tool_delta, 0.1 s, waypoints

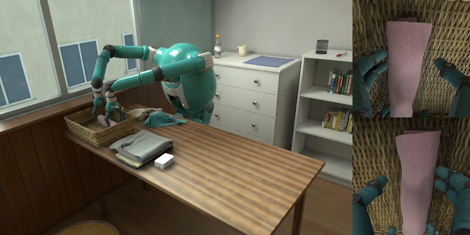R -538 731 1751, -1 100 -1, 67 1 74, 78, tips 0 -48 145, 12 47 146, -12 47 146. L -433 732 1646, 0 100 -1, -67 -1 -74, 78, tips 0 48 145, 12 -47 147, -12 -47 147. Base. Camera 1557, -2 40 92, 100 6 0

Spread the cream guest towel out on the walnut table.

R500500468500500499501t500499500i500500500m500500500 L501500468501500498501t500501500i500500500m500500500 B500500500
